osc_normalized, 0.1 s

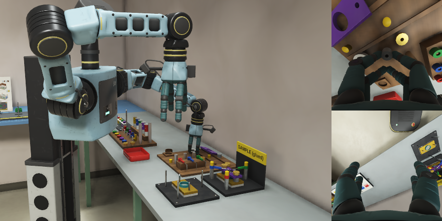R 389 -270 381, 0 0 -100, 0 100 0, 112, tips 19 -66 131, 19 66 131, -19 66 131, -19 -66 131. L 389 436 45, -10 -1 -100, 3 -100 0, 16, tips 19 17 131, 19 -16 131, -19 -6 127, -19 6 127. Base. Camera 509 -1156 566, -16 97 -20, 99 16 1

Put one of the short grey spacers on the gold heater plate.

[0.000, 0.000, 0.000, 0.000, 0.000, 0.000, -1.00, 0.000, 0.000, 0.000, 0.000, 0.000, 0.000, 0.000, 0.000, 0.000, 0.000, 0.000, 0.000, -0.009, -0.078, 0.076, 0.000, -0.002, -0.066, 0.98, 0.000, 0.013, 0.003, 0.000, -0.016, 0.006, 0.000, -0.019, 0.007, 0.000, 0.019, 0.007, 0.000, 0.000, 0.000]
